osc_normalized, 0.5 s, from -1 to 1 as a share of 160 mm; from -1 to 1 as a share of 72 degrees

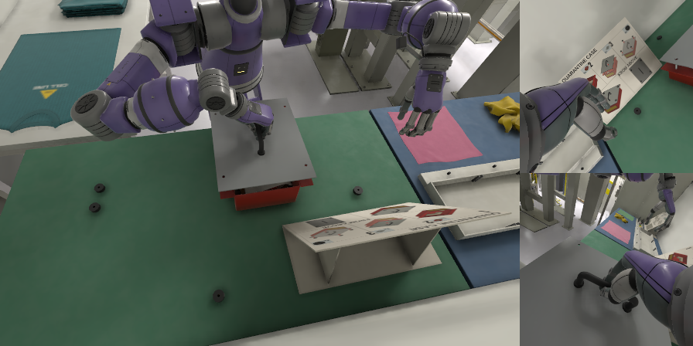R 344 -42 170, -13 2 -99, 14 99 0, 0, tips 16 43 123, 21 52 125, 5 43 122, -12 46 120. L 500 320 241, 0 0 -100, -91 42 0, 40, tips 15 -19 125, 21 -74 125, 4 -75 125, -12 -75 121. Base. Camera 820 -212 731, -50 19 -84, 33 94 2

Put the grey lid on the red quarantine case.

[-0.005, -0.004, -0.019, 0.000, 0.000, 0.000, 1.00, -0.004, -0.009, 0.007, 0.000, 0.000, 0.000, 0.000, 0.000, 0.000, 0.000, 0.000, 0.000, 0.000, 0.000, 0.000, 0.000, 0.000, 0.000, 0.16, 0.000, 0.000, 0.000, 0.000, 0.000, 0.000, 0.000, 0.000, 0.000, 0.000, 0.000, 0.000, 0.000, 0.000, 0.000]
